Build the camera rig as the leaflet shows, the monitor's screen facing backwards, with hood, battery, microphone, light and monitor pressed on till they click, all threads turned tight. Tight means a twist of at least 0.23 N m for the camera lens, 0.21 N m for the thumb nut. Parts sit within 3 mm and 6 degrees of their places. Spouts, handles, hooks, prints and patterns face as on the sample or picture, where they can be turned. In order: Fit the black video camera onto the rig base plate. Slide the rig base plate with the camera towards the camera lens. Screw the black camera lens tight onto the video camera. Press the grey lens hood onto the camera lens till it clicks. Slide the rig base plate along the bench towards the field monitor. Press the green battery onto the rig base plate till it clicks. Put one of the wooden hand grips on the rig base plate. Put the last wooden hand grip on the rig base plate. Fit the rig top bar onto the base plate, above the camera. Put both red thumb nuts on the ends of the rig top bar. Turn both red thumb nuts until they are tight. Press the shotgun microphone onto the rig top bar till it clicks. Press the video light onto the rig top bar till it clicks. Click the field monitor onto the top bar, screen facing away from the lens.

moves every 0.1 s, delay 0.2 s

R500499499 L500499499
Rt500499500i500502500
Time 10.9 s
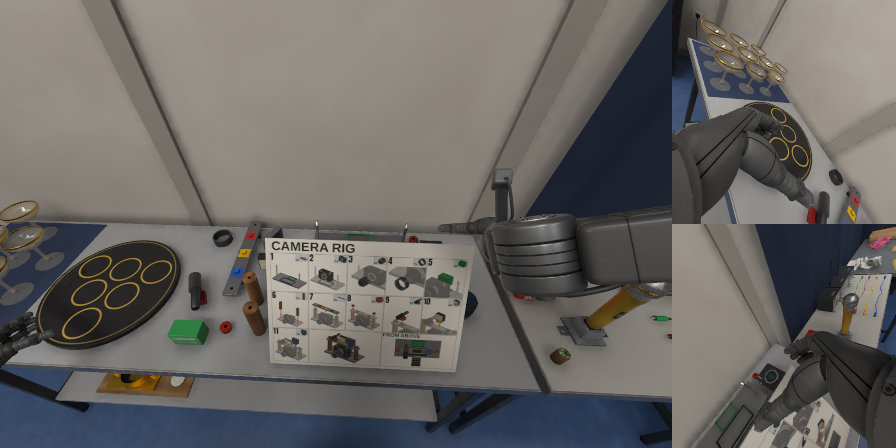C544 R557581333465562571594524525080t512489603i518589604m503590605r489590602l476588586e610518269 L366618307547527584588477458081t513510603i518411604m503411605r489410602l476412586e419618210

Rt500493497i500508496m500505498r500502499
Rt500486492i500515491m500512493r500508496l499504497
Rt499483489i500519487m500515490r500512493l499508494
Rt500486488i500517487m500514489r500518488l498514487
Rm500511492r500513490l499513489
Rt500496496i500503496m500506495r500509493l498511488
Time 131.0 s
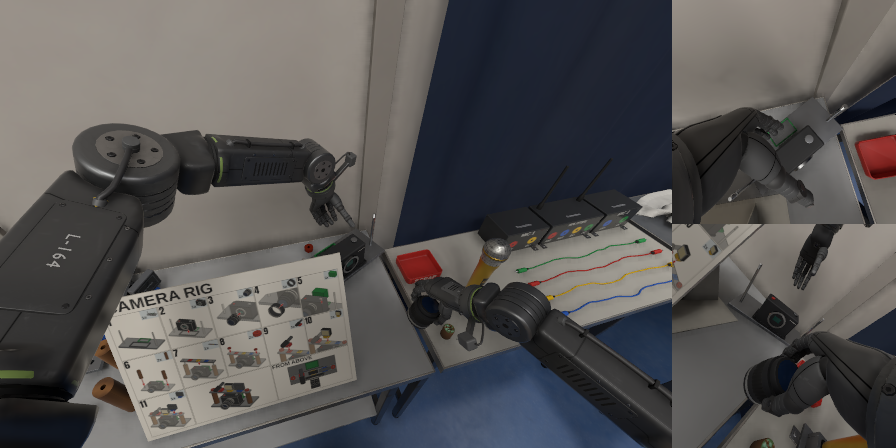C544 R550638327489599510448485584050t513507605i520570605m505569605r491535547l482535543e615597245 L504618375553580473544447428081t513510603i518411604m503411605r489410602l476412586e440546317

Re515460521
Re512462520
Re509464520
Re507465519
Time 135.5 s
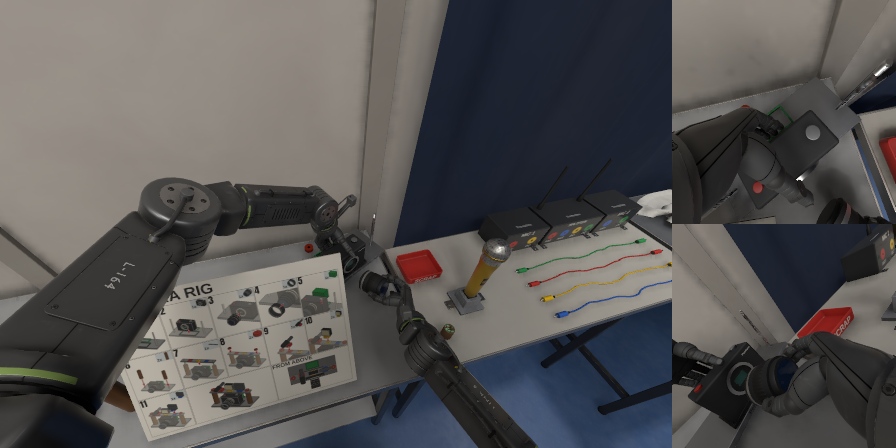C544 R527651350428526564568513572050t513507604i520569605m505569605r491536547l482535543e573628238 L506645374553580473544446428081t513510603i518411604m503411605r489410602l476412586e447564317

R482502516
R486500513
R491499508
hold
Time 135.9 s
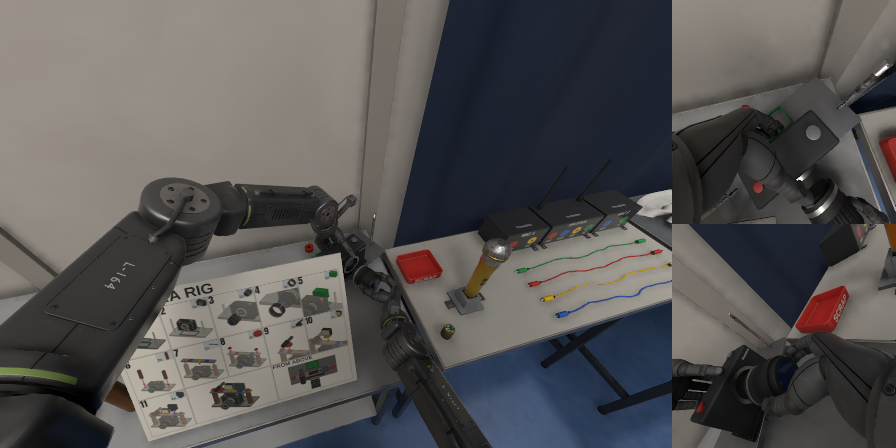C544 R522652355432517572574523564050t513507604i520569605m505569605r491536547l482535543e560630240 L506645374553580473544446428081t513510603i518411604m503411605r489410602l476412586e447564317

L500499498
hold
hold
R499498501501501501500 L502499496
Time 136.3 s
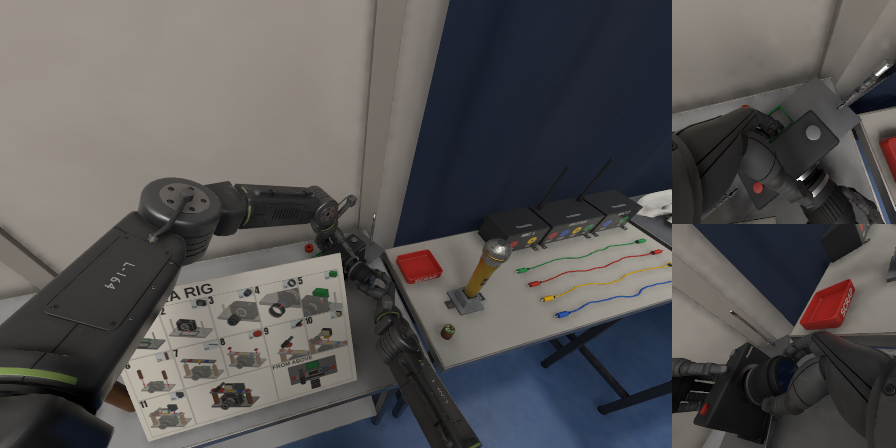C544 R521652356433517572574524563050t513507604i520569605m505569605r491536547l482535543e558630241 L506645374553580473544446428081t513510603i518411604m503411605r489410602l476412586e447564317

R499498502502501502500 L504499494499500500500
R498499502503501503500
R499499502504501503500
R497500503503501503500
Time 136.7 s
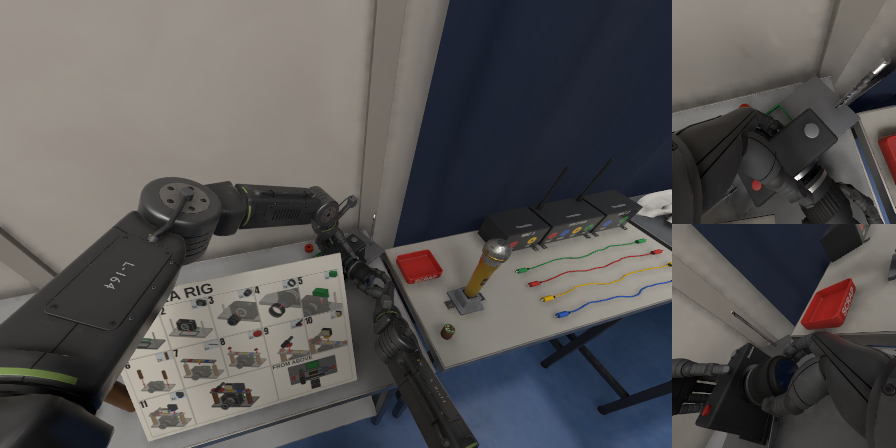C544 R520652357433515573574524563050t513507604i520569605m505569605r491536547l482535543e556630240 L507645373553580472544446428081t513510603i518411604m503411605r489410602l476412586e447564317

R496499504502501502500
R495499505
R495499505
hold
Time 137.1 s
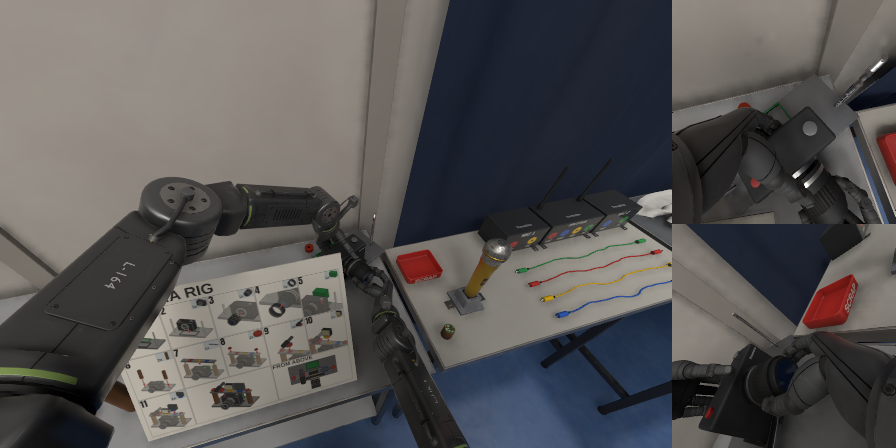C544 R519652359433511574574524563050t513507604i520570605m505569605r491536547l482535543e551630241 L507645373553580472544446428081t513510603i518411604m503411605r489410602l476412586e447564317

R498499502e500499506
Re502499505
hold
hold
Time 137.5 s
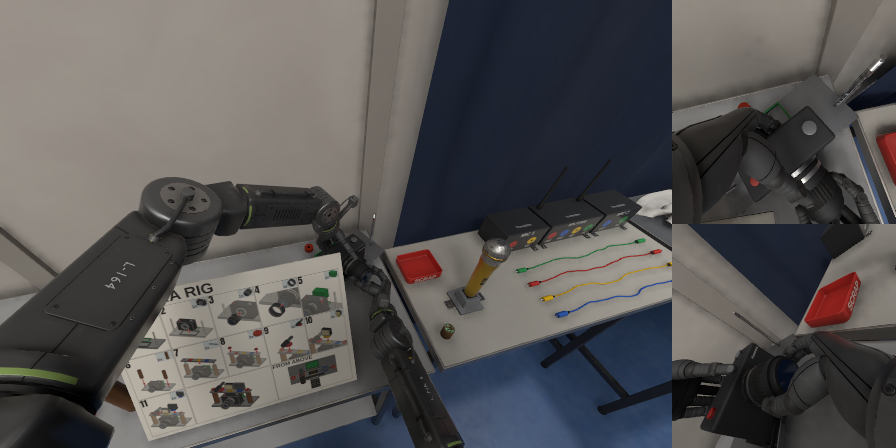C544 R519652360433511574574524563050t513507604i520569605m505569605r491536547l482535543e550630242 L507645373553580472544446428081t513510603i518411604m503410605r489410602l476412586e447564318

hold
hold
R499498501495500506500t502519498
R499499501490500512500
R499499501485500517500
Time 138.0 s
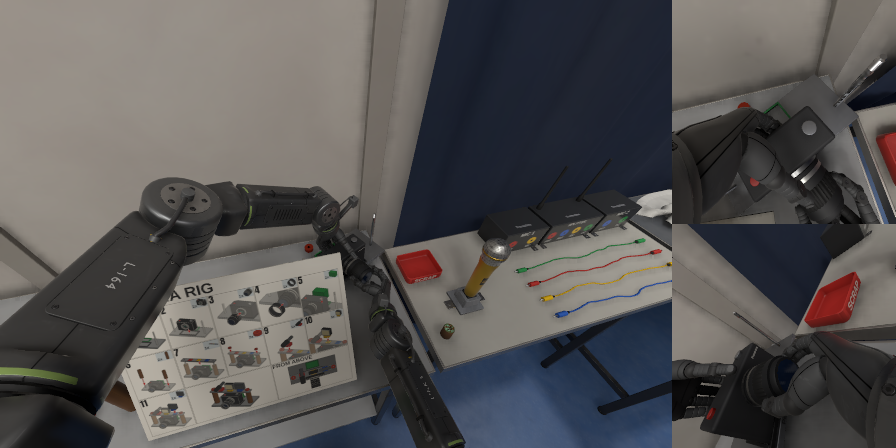C544 R519652360434511574574524563050t513506604i520569605m505569605r491536547l482535543e551630242 L507645373553580472544446428081t513510603i518411604m503410605r489410602l476412586e447564318

R499501500483500519500
R499501500482499520500e535492520
R499501500482499520500
R499500500482499520500
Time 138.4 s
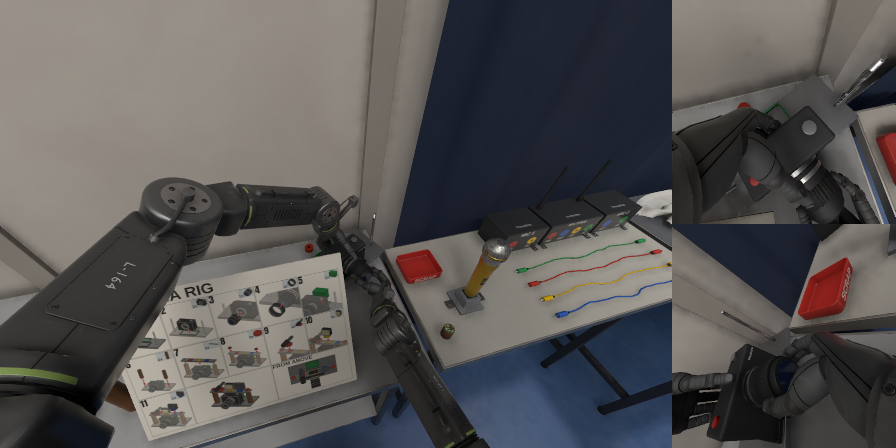C544 R519652360432510573568546557050t511507604i520569605m505569605r491536547l482535543e562629247 L507645373553580472544446428081t513510603i518411604m503410605r489410602l476412586e447564318

R499500500481499520500e517492515
R499500500481500520500e509495511
R499500500482499520500
R499500500482499520500t504519498
